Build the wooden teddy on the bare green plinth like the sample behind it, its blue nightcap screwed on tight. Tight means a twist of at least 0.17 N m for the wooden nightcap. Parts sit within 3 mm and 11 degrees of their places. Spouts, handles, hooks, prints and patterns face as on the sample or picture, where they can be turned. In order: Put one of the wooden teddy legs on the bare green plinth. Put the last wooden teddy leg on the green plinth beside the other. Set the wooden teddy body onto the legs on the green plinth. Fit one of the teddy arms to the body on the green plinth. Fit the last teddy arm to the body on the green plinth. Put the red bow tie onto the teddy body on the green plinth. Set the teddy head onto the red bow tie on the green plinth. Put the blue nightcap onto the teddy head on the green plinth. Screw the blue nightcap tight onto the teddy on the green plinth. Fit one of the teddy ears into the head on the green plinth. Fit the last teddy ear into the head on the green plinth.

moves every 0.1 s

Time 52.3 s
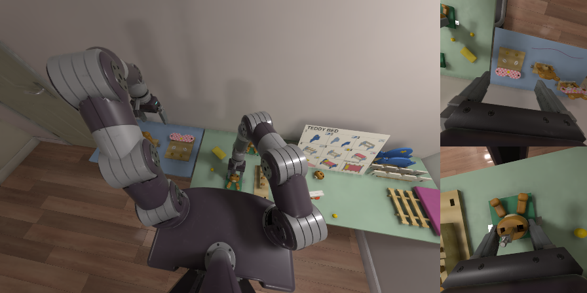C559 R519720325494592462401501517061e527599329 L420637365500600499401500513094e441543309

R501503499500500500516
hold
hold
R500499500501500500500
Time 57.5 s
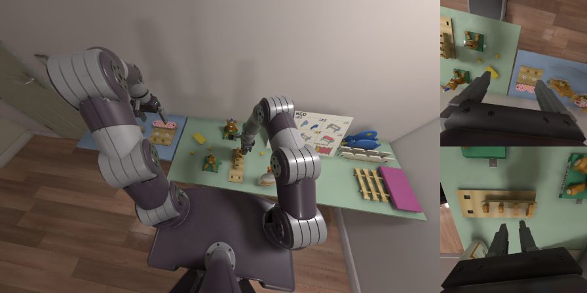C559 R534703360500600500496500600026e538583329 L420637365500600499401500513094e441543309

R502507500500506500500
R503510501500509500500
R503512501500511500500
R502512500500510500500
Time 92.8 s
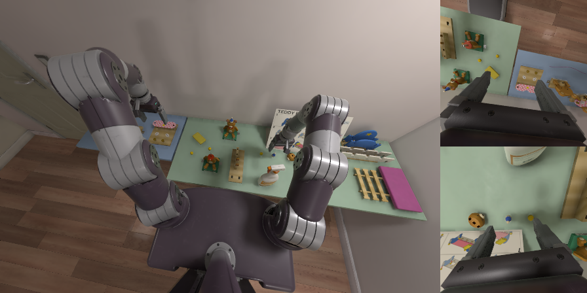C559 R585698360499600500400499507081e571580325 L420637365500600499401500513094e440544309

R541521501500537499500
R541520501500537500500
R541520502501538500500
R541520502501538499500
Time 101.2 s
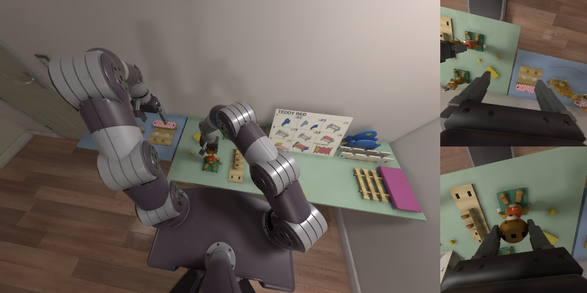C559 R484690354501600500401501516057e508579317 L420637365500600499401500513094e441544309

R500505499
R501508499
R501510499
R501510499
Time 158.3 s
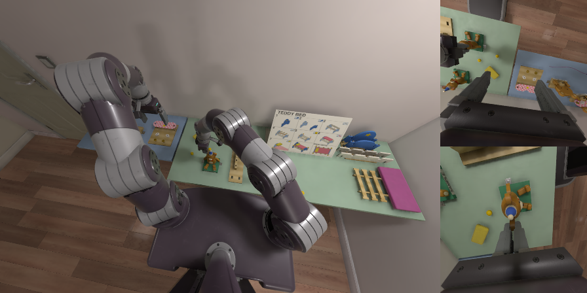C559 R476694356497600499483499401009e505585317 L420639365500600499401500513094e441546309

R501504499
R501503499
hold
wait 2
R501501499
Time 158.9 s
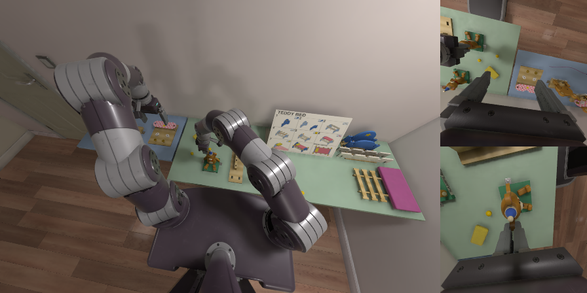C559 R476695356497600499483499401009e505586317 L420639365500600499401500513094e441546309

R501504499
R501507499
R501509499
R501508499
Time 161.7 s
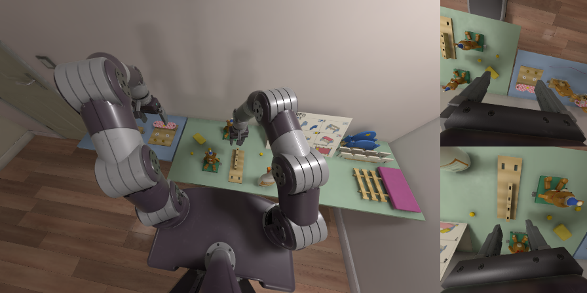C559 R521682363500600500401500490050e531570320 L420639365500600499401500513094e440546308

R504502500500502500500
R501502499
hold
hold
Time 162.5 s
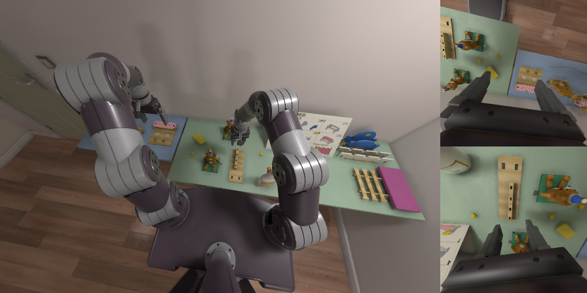C559 R522682363500600500400500492050e532570321 L420639365500600499401500513094e441546309

hold
hold
hold
hold
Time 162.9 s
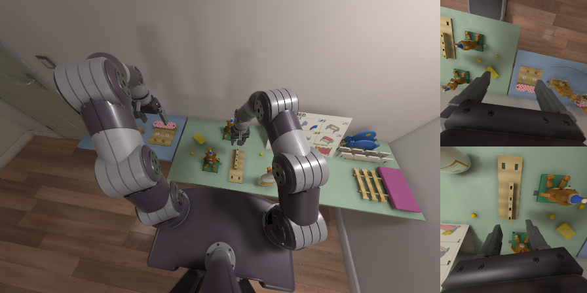C559 R522682363500600500400500492050e532570321 L420639365500600499401500513094e441546309

done
